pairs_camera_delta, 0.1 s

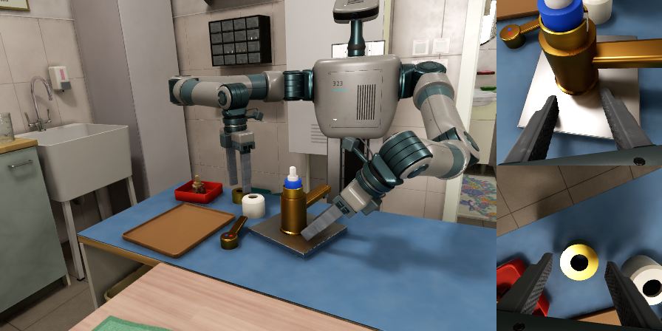R -25 57 1002, 6 95 29, 49 23 -84, 71. L 150 140 765, -52 61 59, 56 -28 78, 57. Base. Camera 400, -6 -95 -30

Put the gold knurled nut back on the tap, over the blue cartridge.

R: position x=+0 y=+1 z=-2 rotation rx=+0.1 ry=+0.0 rz=+0.0 | L: position x=+0 y=+15 z=+5 rotation rx=-0.6 ry=+0.2 rz=-0.7 grip=+1 | base forward=+0 left=+0 turn_left=+0.0
